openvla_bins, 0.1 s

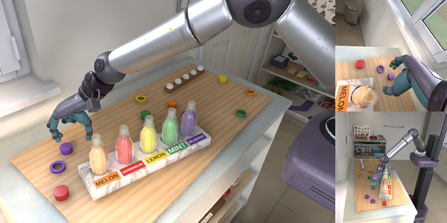R -259 68 735, -6 80 60, -100 -2 -8, 63, tips 15 8 124, 23 86 126, 6 86 125, -10 41 65, -22 40 58. Base. Camera 1491, 7 -80 -60

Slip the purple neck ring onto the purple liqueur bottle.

118 139 134 128 129 129 169 128 128 128 128 128 128 128 128 128 128 128 128 128 127 129 128 128 128
